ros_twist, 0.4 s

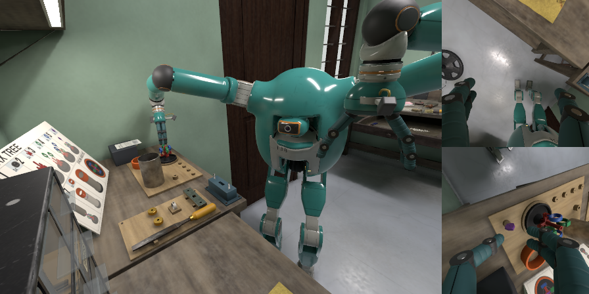R 200 -612 72, 36 25 -90, 64 63 44, 37, tips 0 -27 145, 12 27 147, -12 26 147. L 481 160 216, 0 0 -100, 0 -100 0, 126, tips 0 75 145, 12 -74 147, -12 -74 147. Base. Camera 939 65 415, -83 -40 -38, -41 91 -8

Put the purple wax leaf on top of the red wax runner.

right_twist: {linear: {x: -0.001, y: 0.003, z: -0.022}, angular: {x: 0.00, y: 0.00, z: -0.07}}
right_gripper: {position: 0.031}
right_thumb: {thumb_x: 0.000, thumb_y: 0.013, thumb_z: 0.000}
right_index: {index_x: 0.000, index_y: -0.014, index_z: 0.001}
right_middle: {middle_x: 0.000, middle_y: -0.011, middle_z: 0.000}
left_twist: {linear: {x: 0.000, y: 0.000, z: 0.000}, angular: {x: 0.00, y: 0.00, z: 0.00}}
left_gripper: {position: 0.126}
left_thumb: {thumb_x: 0.000, thumb_y: 0.000, thumb_z: 0.000}
left_index: {index_x: 0.000, index_y: 0.000, index_z: 0.000}
left_middle: {middle_x: 0.000, middle_y: 0.000, middle_z: 0.000}
cmd_vel: {linear: {x: 0.000, y: 0.000}, angular: {z: 0.000}}
